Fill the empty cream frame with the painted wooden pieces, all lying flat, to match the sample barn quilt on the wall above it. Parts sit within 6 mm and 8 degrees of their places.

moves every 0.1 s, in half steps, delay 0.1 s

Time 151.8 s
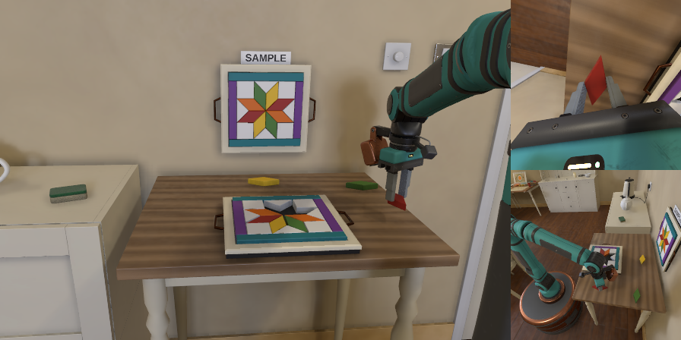C518 R588591472500600500412500452037

R365490485499578502500
R359496484499582502500
R358498485500582502500
R357498485500582502500
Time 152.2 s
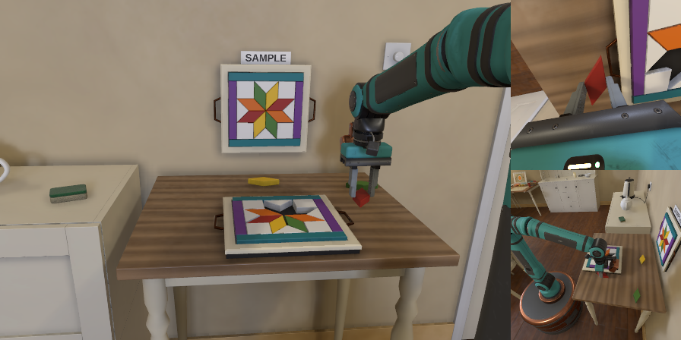C518 R564590470501600500400501497037

R357500485500582502500
R364508486500578502500
R377516487501572502500
R406520489501554502500
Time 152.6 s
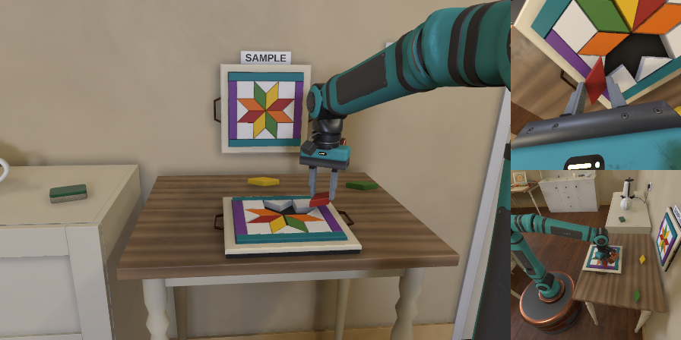C518 R537591468500600500413500550037

R436518493500538500500
R468510496
hold
R499498498501502502500
